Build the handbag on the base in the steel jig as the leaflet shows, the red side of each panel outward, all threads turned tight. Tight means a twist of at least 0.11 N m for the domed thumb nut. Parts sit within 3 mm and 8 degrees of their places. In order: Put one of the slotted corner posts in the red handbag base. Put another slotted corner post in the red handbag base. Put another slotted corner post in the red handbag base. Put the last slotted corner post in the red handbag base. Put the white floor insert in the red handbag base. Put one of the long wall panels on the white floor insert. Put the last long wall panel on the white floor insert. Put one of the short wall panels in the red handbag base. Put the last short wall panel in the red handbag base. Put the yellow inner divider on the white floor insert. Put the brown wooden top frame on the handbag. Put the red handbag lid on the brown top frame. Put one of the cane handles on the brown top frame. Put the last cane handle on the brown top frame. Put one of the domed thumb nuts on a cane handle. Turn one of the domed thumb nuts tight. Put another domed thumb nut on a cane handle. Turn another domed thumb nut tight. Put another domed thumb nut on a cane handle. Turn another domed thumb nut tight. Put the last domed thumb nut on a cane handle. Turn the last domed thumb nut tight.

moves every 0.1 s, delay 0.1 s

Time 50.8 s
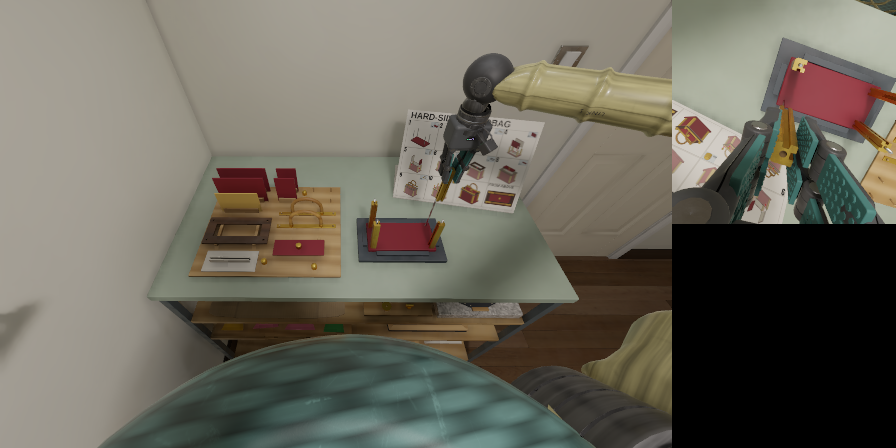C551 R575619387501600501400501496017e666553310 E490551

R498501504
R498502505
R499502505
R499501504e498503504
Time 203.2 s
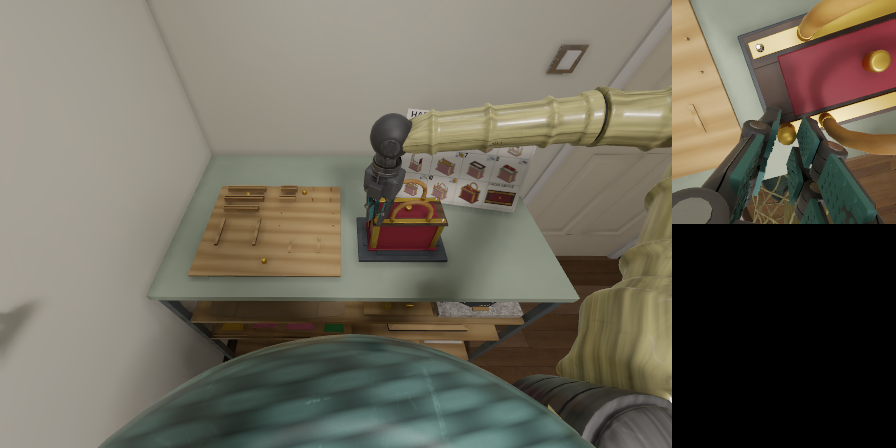C551 R529639370499600500589501454018e643557340 E490551

R499499500500449500500e500501500
R499499500500449500500
R499500500500449500500e499502501
R499500500500449500500
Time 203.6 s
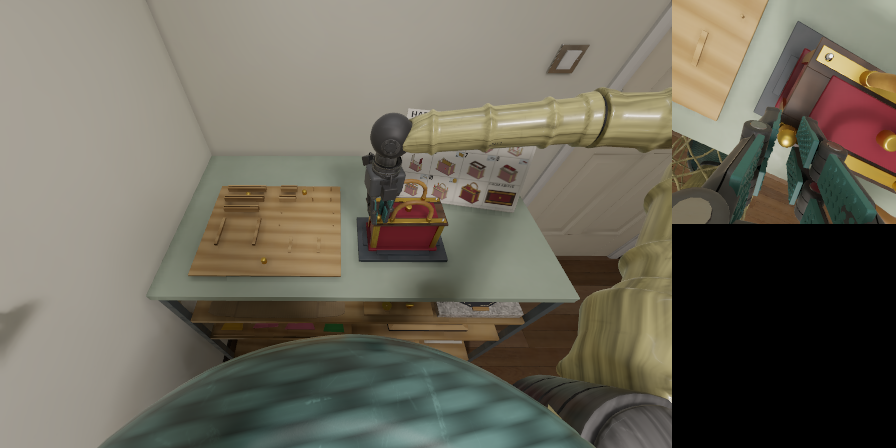C551 R529639370499600500596501529018e643557340 E490551

R499500500500449500500e499503501
R499501500500454500500
R501505500500471500500
R502508500500488500500
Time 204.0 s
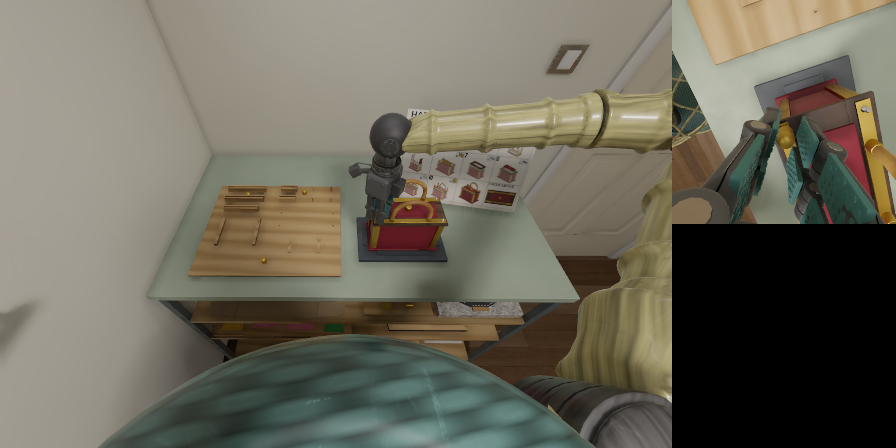C551 R529639370500600500550500587018e643558340 E490551

R501505500500499500500
R500501500500508500482
R500500499500526500500
R499500499501543500500e502502499
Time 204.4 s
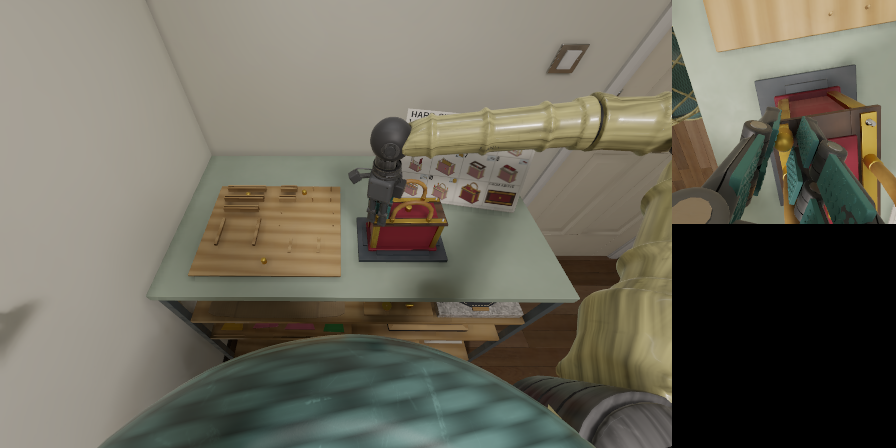C551 R530641370500600500545500589018e643558340 E490551

R500500500501550500500
R500500500500551500500
R500500500500551500500
R499500500500551500500e501501500
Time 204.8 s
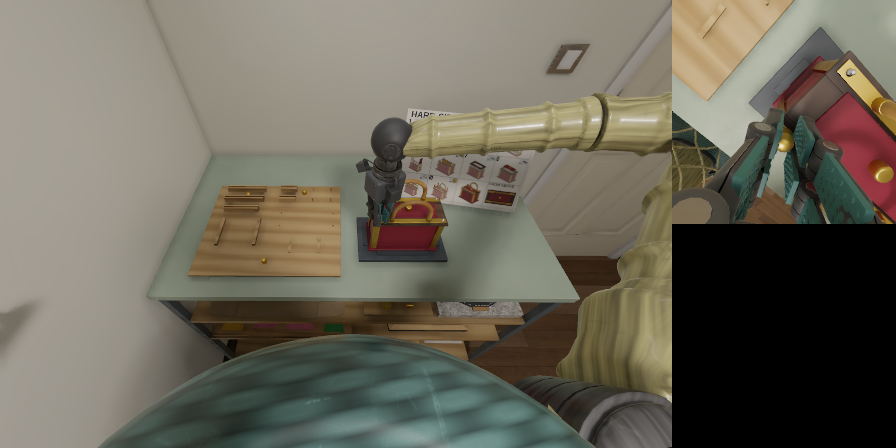C551 R530641370499600500592500538013e644558340 E490551

R499500500500551500500
R500500500500550500500
R500500500500550500500e501500499
R500500500500551500500
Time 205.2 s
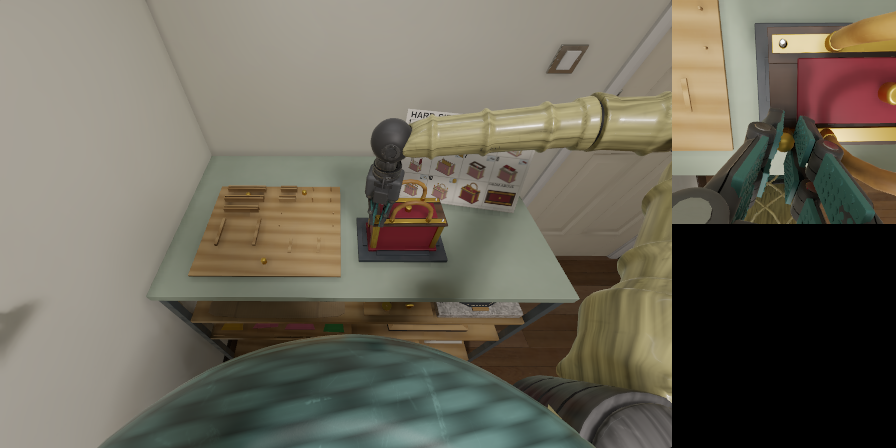C551 R530642370499600500593501463013e643558340 E490551

R500500500500551500500
R499500500500551500500e501501500
R499500500500551500500
R500500500500550500500
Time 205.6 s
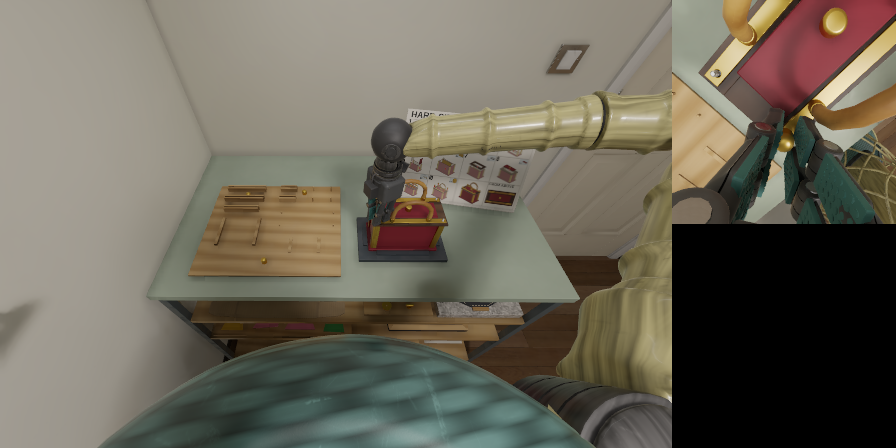C551 R530641370499600500540500408013e644558340 E490551

R500500500500550500500
R500500500500551500500e499500500
R500500500500551499500
R500500500500550499500e499500501
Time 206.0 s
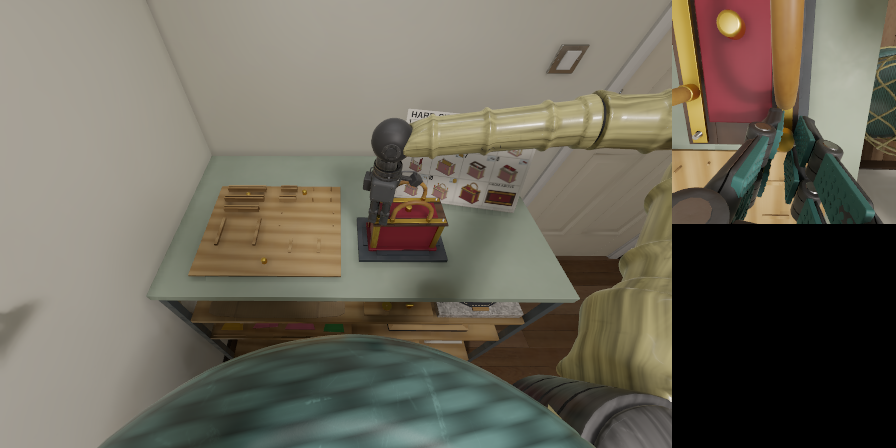C551 R530641370499600500464500407013e644557340 E490551

R499500500501550500500
R500500500501551500500
R500500500500551500500e498500501
R500500500500551500500
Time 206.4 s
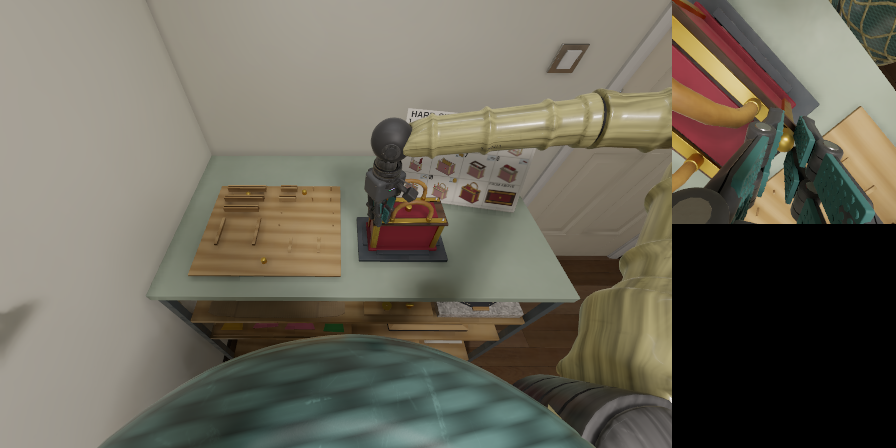C551 R530641370499600501409500458013e643556340 E490551

R500500500500551500500
R500500500500551499500e499499501
R500500500500550499500
R500500500500550500500
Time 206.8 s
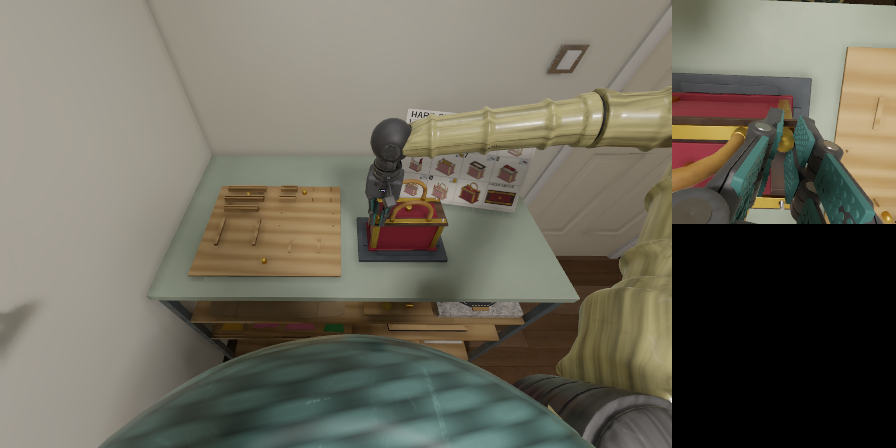C551 R530641370500600500406500534013e643556340 E490551

R500500500500551500500e500500500
R500500500500551500500
R500500500500551500500
R500500500500544499510e499500501
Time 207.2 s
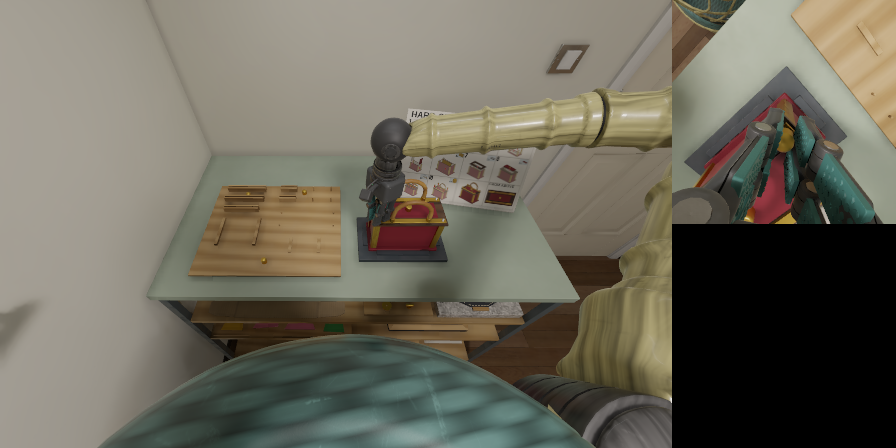C551 R530641370500600500456500590013e643556340 E490551

R500500500500525499505
hold
hold
hold
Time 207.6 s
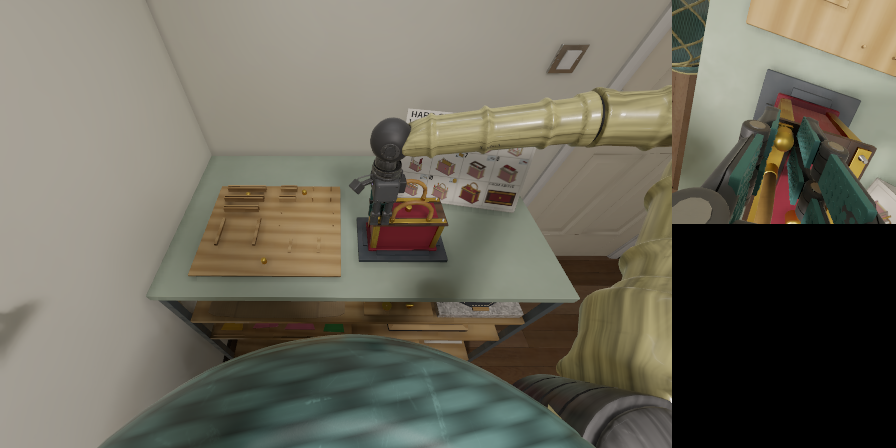C551 R530642370500600500497500600018e643555340 E490551

hold
R498494499500501500500
R497489499500498500500
R497491500500480500500
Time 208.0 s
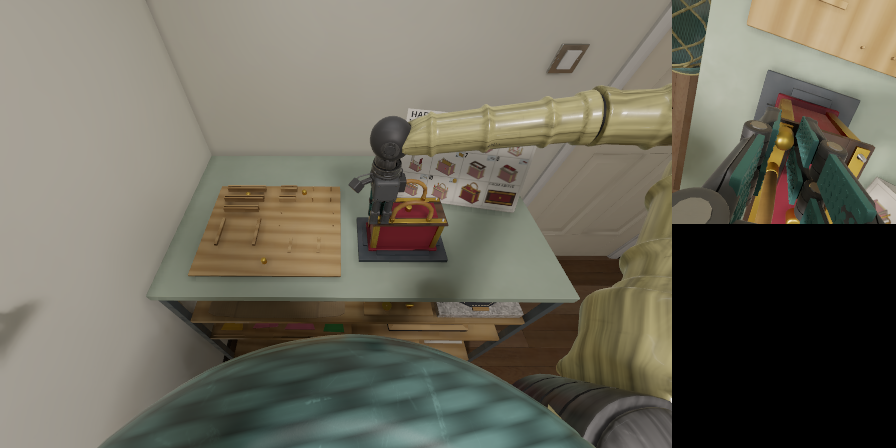C551 R530640370500600500497500600018e642555340 E490551

R498497500500460500500
R499500500500451500500e501503500
R500500500500449500500
R500500500500449500500
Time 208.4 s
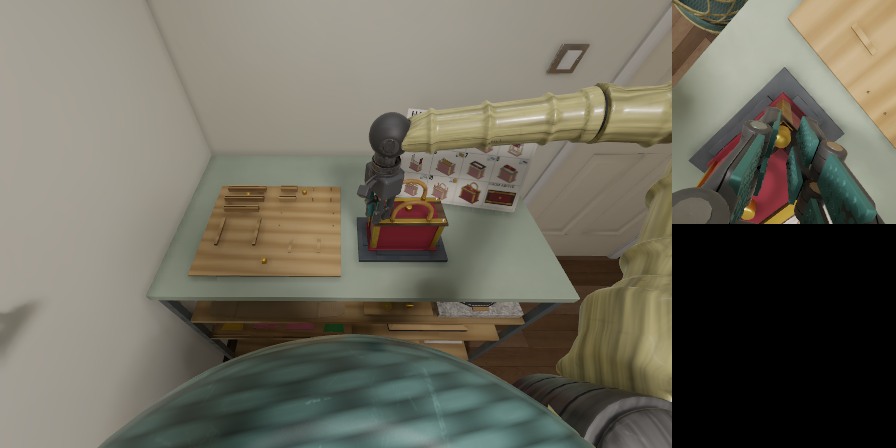C551 R529639370500600500441500581018e642554340 E490551

R499499500500449500500e501503500
R499499500500449500500
R500500500499449500500
R500501499499449500500e501503500
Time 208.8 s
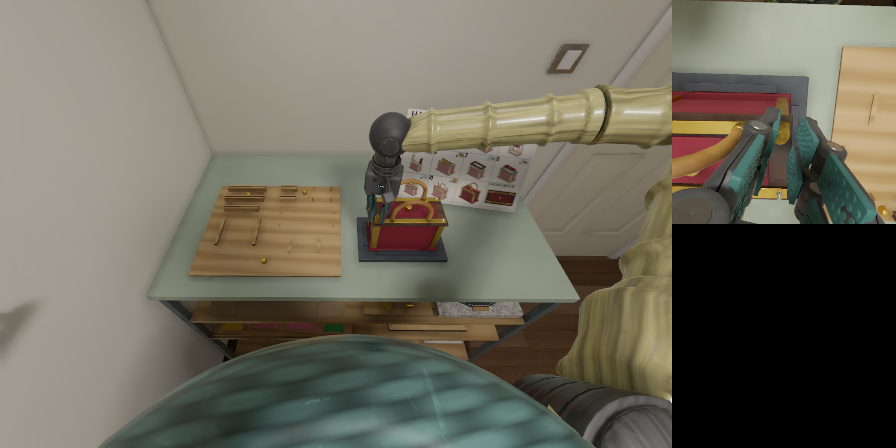C551 R529638370500600501401500516018e643555340 E490551

R500500499500450500500
R500500500500450500500
R499499500500449500500e501503500
R499500500500449500500
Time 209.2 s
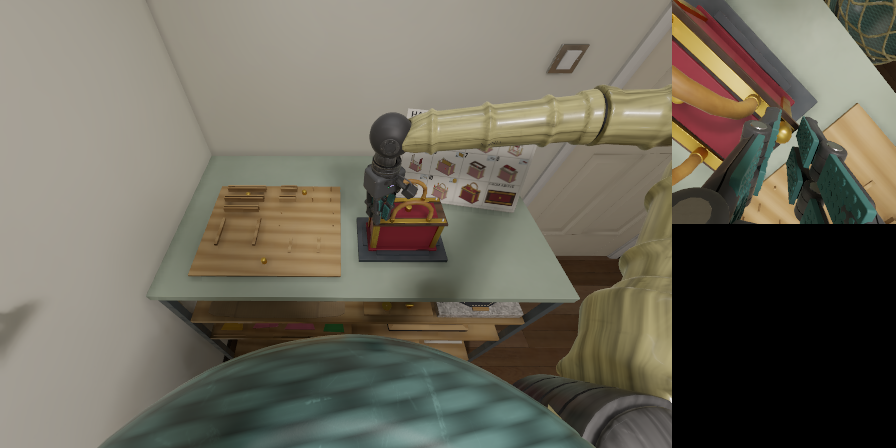C551 R529639370500600500418500442018e643556340 E490551

R500500500500449500500
R499499500500449500500
R499499499500450500500e500503500
R499500500500449500500
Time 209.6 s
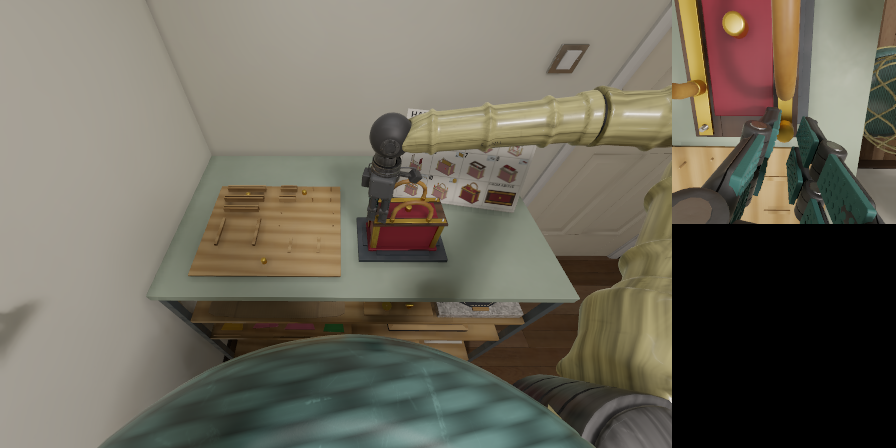C551 R529638370500600501483501402018e643556340 E490551

R500500500500449500500
R500500500499449500500e501503500
R499500499499450500500
R499500500500450500500
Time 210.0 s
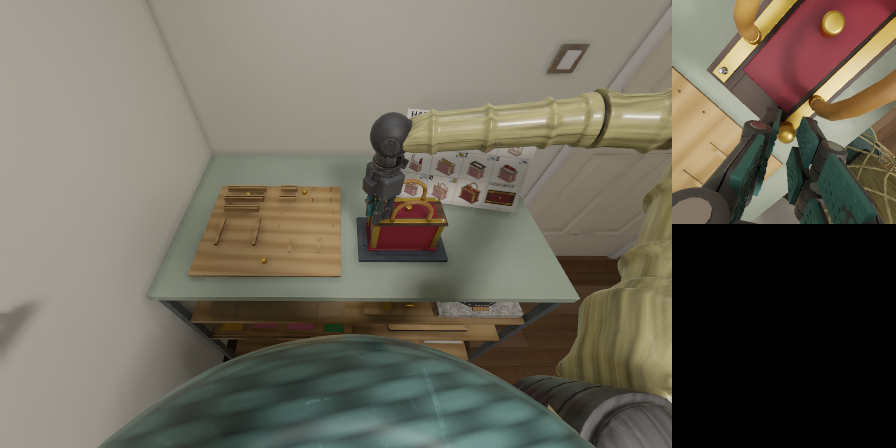C551 R529639370499600500557500418018e643557340 E490551

R500500500500449500500e500501500
R500499500500449500500
R499500500500449500500e502504500
R499500499500449500500
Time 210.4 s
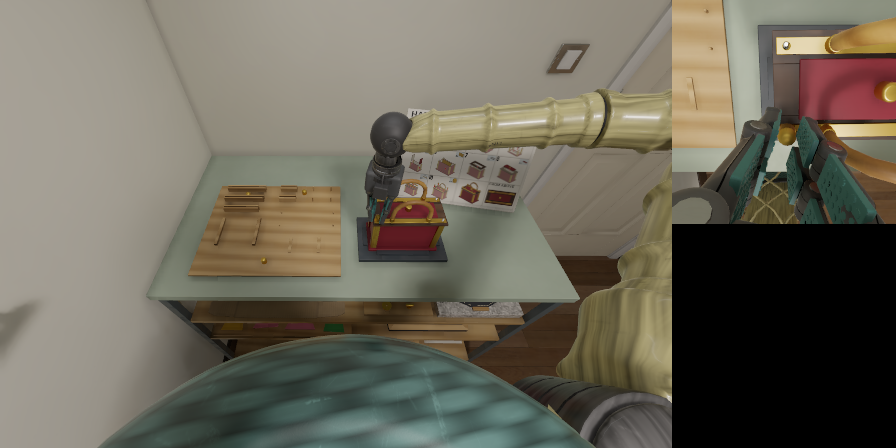C551 R529638370499600500598501481018e643558340 E490551

R500500499500449500500
R500499500500449500500
R499499500500450500500e499503501
R499500500500449500500
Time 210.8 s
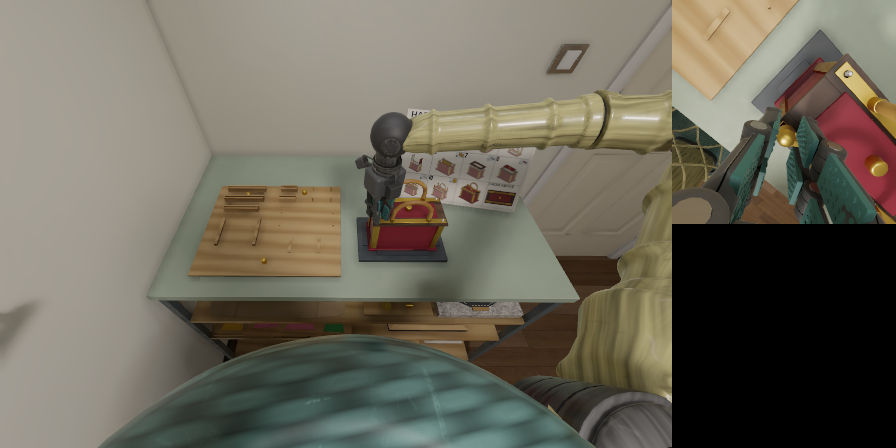C551 R529638370499600500583501555018e644558340 E490551

R500502500500454500500
R502505500500471500500
R502508499500488500500
R501506499500499500500
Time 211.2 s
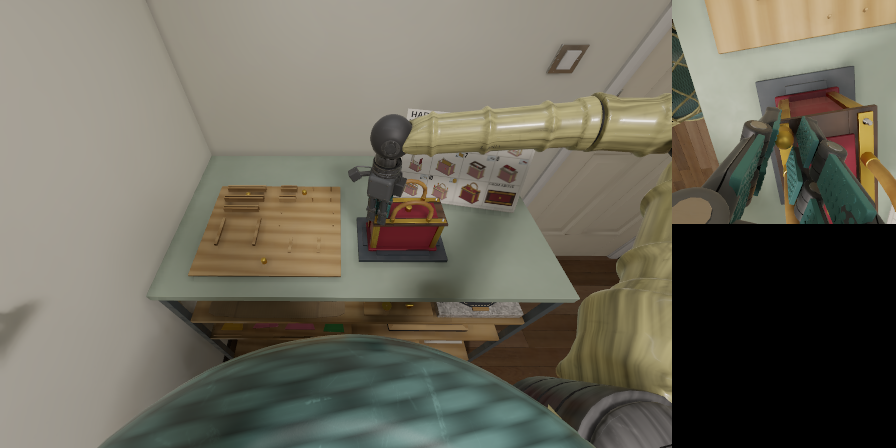C551 R530640370499600500542500591018e644559340 E490551

R500502500500508500482e501505500
R500500500500526500500
R500500499500543500500
R499499499500550500500
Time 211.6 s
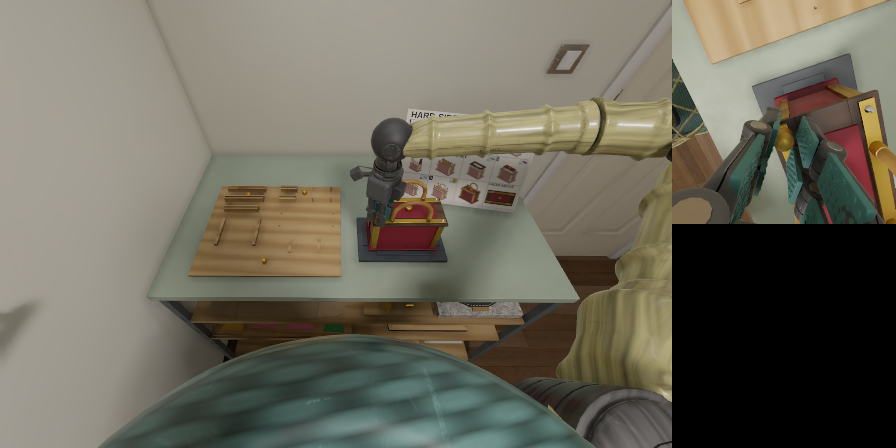C551 R530642370499600500564501577018e644561340 E490551

R499499500500550499500e499500501
R499499500500550500500
R499499500500550500500
R499499500500550500500e500500500
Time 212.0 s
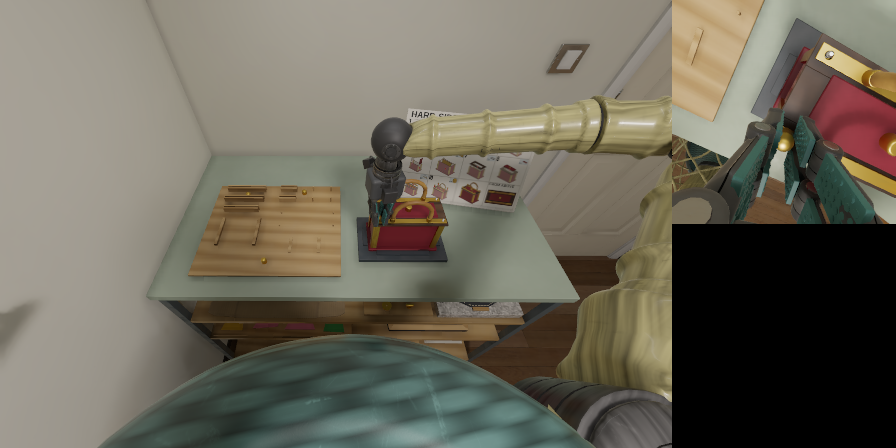C551 R530641370499600500599501510013e644560340 E490551

R499499500500551500500
R500499500501551500500
R500500500501551500500e499500500
R499500500500550500500
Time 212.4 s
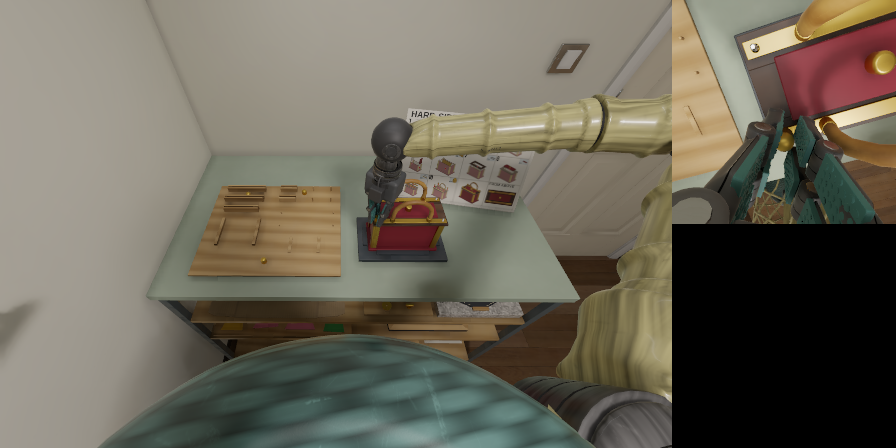C551 R530641370499600500578501438013e644559340 E490551

R499500500500550500500
R499500500500551500500e501501500
R500500500500551500500
R500500500500550500500
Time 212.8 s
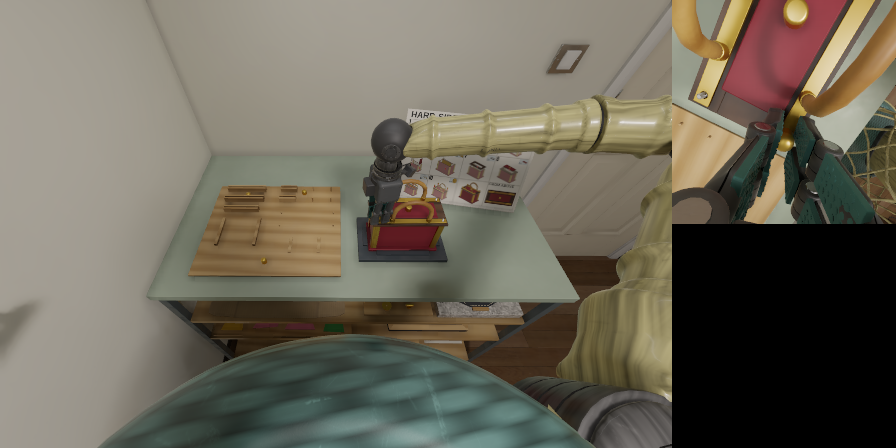C551 R530642370499600501512501401013e644560340 E490551

R500500500500550500500
R499500500500551500500e498500501
R499500500500551500500
R500500500500550500500e500502500
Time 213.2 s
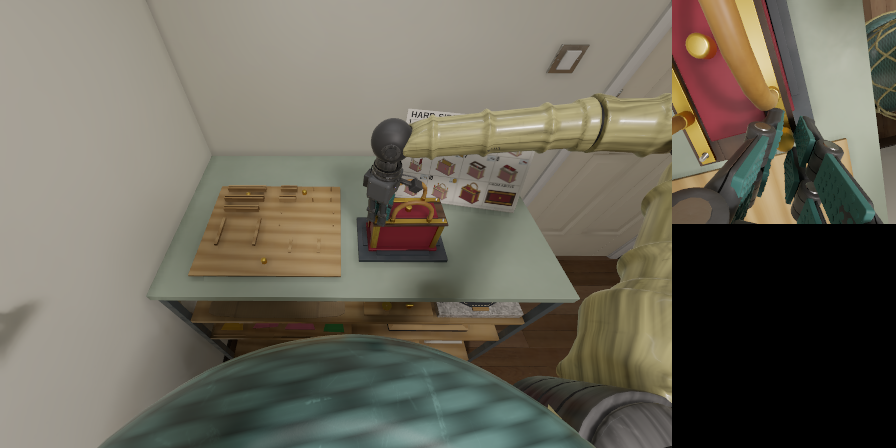C551 R530641370499600500439500421013e644559340 E490551

R500500500500550500500
R500500500500551500500
R500500500500551499500e499498501
R499500500500551499500
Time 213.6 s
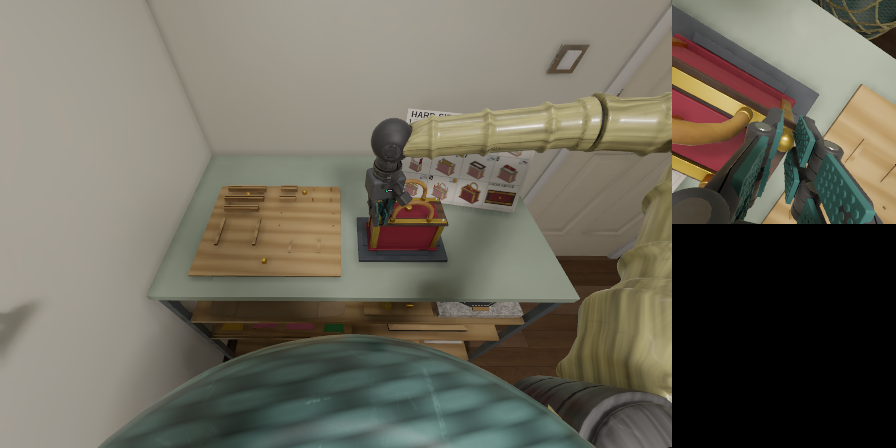C551 R530641370500600500401500485013e644558340 E490551

R499500500500551500500
R500500500500550500500e500501500
R500500500500550500500
R500500500500551500500
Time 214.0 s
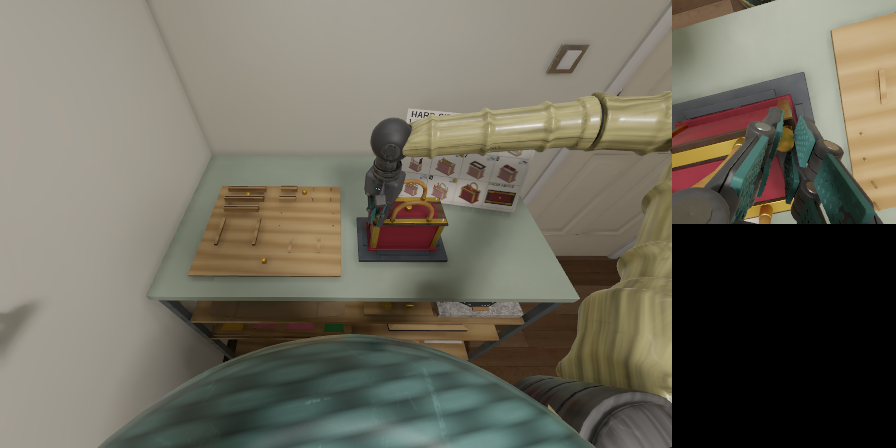C551 R530642370500600500419500559013e644558340 E490551

R500500500500551499500e499500501
R499500500500550499500
R499500500500544500510
R500500500500525500505
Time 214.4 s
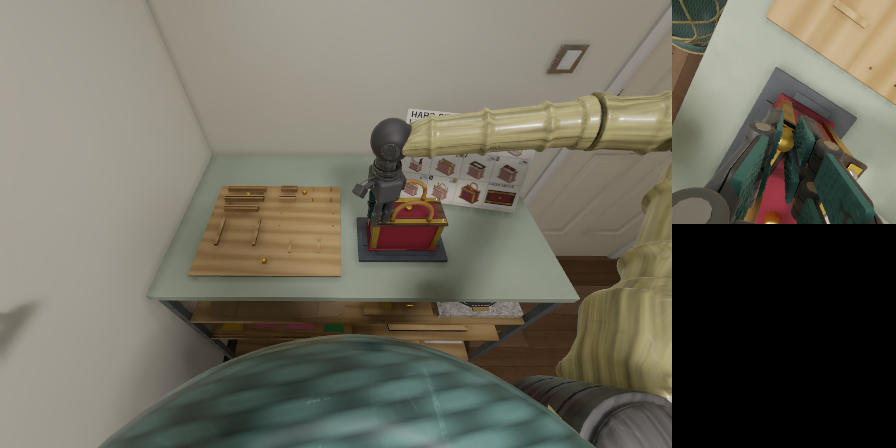C551 R530642370500600500482500598013e643558340 E490551

hold
hold
hold
hold
R497494499500501500500
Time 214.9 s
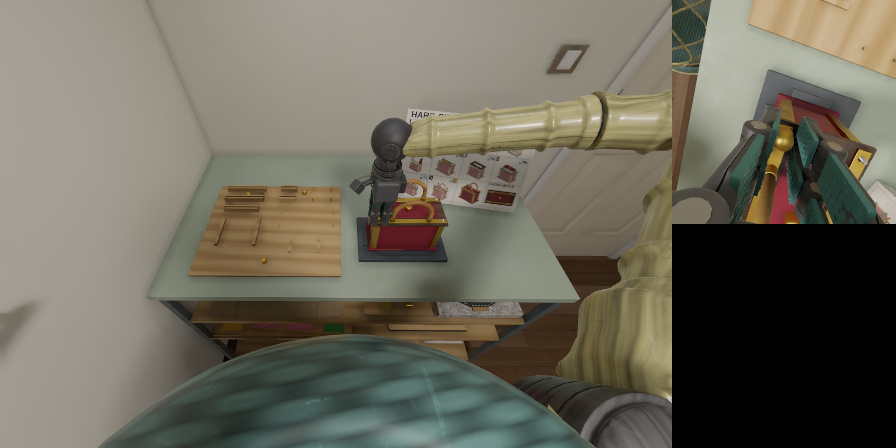C551 R530642370500600500496500600018e643557340 E490551

R496489499500498500500
R497491500501480500500e499498500
R499497500500460500500e501503500
R500500500500451500500
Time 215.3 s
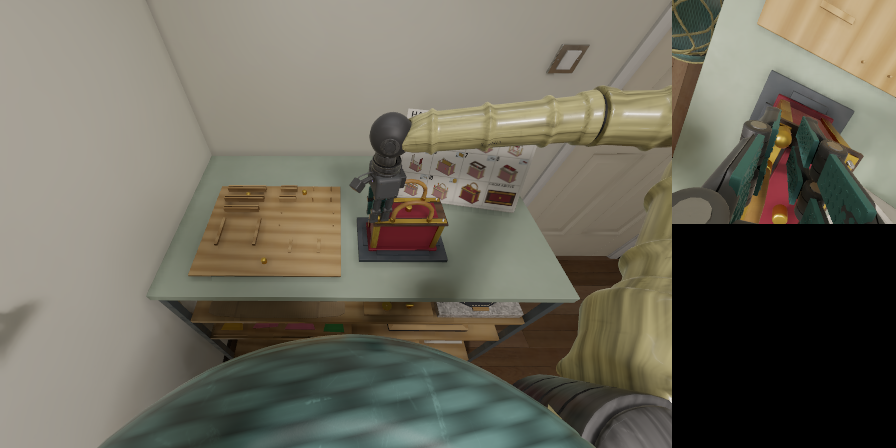C551 R529638370500600500475500597018e643556340 E490551

R500500500500449500500
R499499500500449500500e501502500
R499499500500449500500
R500500500500450500500
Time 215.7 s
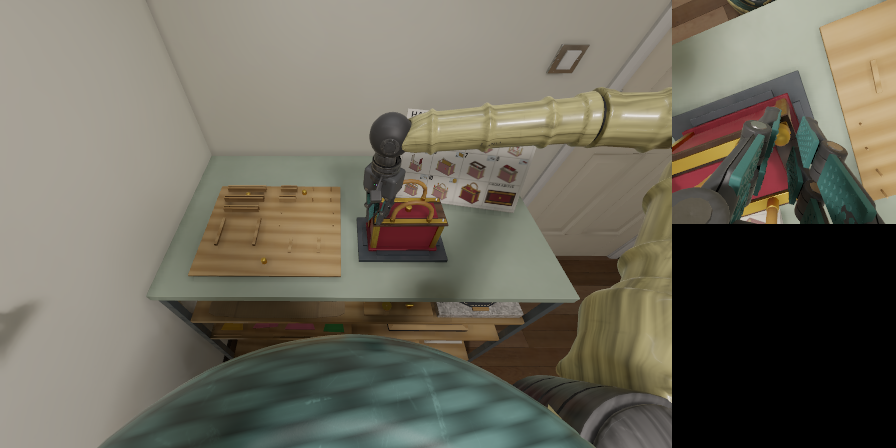C551 R529638370500600500414500551018e643557340 E490551

R500500500500450500500e500502500
R499500500500449500500
R499500499500449500500e501503500
R500500499500449500500
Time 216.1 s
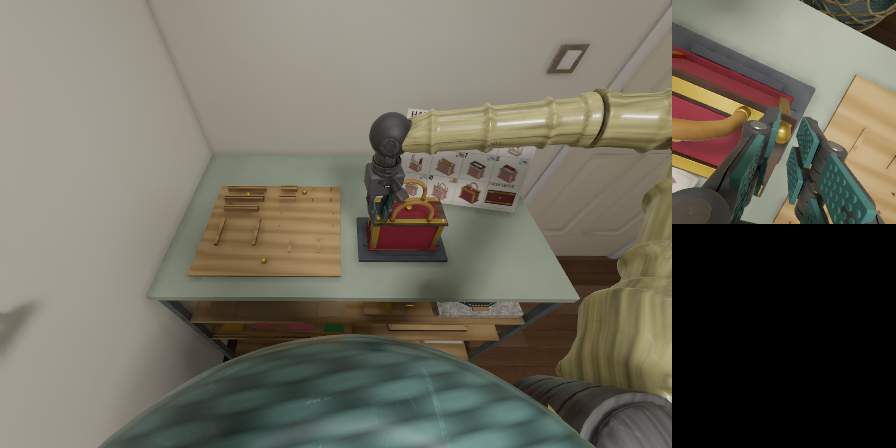C551 R529639370500600500403500477018e643557340 E490551

R500500500500449500500
R500500500500450500500e502503499
R499500500500450500500
R499500500500449500500
